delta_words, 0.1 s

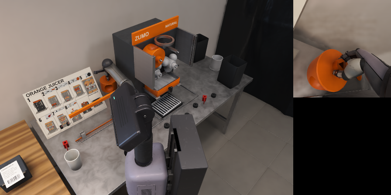R -278 921 1215, 0 100 0, -21 0 98, 29, tips 13 19 104, 20 60 105, 5 60 105, -8 34 49. Base. Camera 1775, 0 68 74, 100 0 0

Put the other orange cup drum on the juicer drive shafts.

R up 6 tipaway 0 close 15t502527490i498486496m500486495r500501499 B500500500
